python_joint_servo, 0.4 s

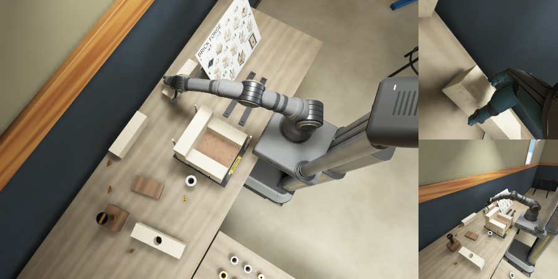R joints -23 61 -17 62 -16 29 32, 666 90 59, -5 -20 -98, 99 -10 -3, 80, tips 13 -7 104, 18 85 106, 3 85 105. Torso joints 581. Base. Camera 208 520 1243, 14 -23 -96, -86 -51 0
arm.servo_j([-0.408, 1.062, -0.303, 1.090, -0.276, 0.512, 0.561])
arm.gripper.move(0.080)
arm.move_thumb(0.013, -0.007, 0.104)
arm.move_index(0.018, 0.085, 0.106)
arm.move_middle(0.003, 0.085, 0.105)
torso.move(0.581)
base.move(0.000, 0.000, 0.000)

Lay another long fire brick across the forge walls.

arm.servo_j([-0.315, 1.004, -0.279, 1.187, -0.284, 0.445, 0.454])
arm.move_thumb(0.012, -0.008, 0.104)
arm.move_index(0.018, 0.086, 0.106)
